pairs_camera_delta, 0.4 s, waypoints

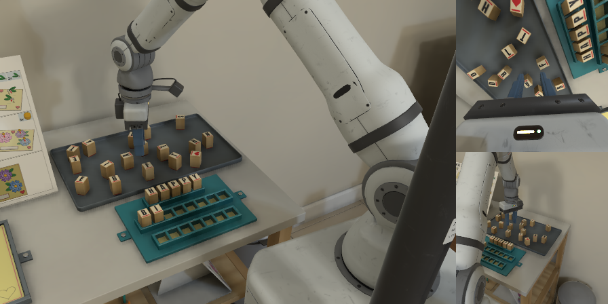R -201 -16 1054, -4 83 55, 11 55 -82, 34. Base. Camera 670, 5 -82 -57

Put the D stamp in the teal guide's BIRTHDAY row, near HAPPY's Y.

position x=-35 y=-46 z=+93 rotation rx=-0.2 ry=+9.3 rz=+6.3 | base forward=+0 left=+0 turn_left=+0.0
